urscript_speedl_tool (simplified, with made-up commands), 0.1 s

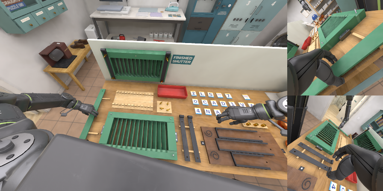R 398 455 162, 0 100 0, -97 0 26, 40, tips 13 13 104, 20 66 105, 5 66 105, -8 34 56, -18 33 50. L -384 666 291, 0 100 0, -100 0 8, 51, tips 12 -7 105, 20 -71 105, 5 -71 105, -8 -34 56, -18 -33 50. Base. Camera 688, 0 82 57, 100 0 0

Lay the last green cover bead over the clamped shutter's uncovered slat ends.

right: speedl(in_tool([0.000, 0.000, 0.000, 0.00, 0.00, 0.00]), a=5)
right: rq_move(127)
right: set_thumb([0.000, 0.000, 0.000])
right: set_index([0.000, 0.000, 0.000])
right: set_middle([0.000, 0.000, 0.000])
right: set_ring([0.000, 0.000, 0.000])
right: set_little([0.000, 0.000, 0.000])
left: speedl(in_tool([0.000, 0.000, 0.000, 0.00, 0.00, 0.00]), a=5)
left: rq_move(124)
left: set_thumb([0.000, -0.010, 0.000])
left: set_index([0.000, 0.010, 0.000])
left: set_middle([0.000, 0.010, 0.000])
left: set_ring([0.000, 0.000, 0.000])
left: set_little([0.000, 0.000, 0.000])
set_base([0.000, 0.000, 0.00])
